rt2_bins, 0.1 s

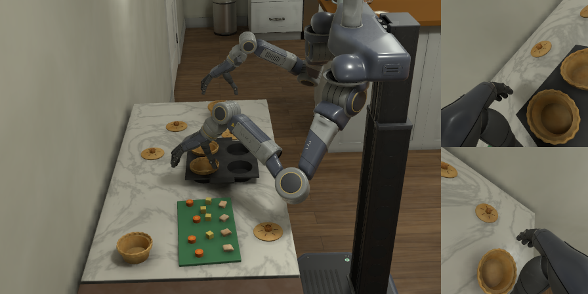R 452 -391 102, 0 0 -100, 99 -13 0, 96, tips 15 -19 119, 21 113 120, 4 114 122, -13 114 118, -28 111 97. L 528 125 83, 1 0 -100, -96 27 -1, 96, tips 15 18 121, 21 -111 121, 4 -112 123, -13 -112 119, -28 -109 99. Base. Camera 408 1669 1021, 2 -87 -49, -100 -1 -3

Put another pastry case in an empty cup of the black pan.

0 128 128 128 128 128 128 0 128 128 128 128 128 128 128 128 128 128 128 128 128 128 128 135 145 130 128 128 134 0 128 128 128 128 128 128 128 128 128 128 128 128 128 128 128 128 128 128
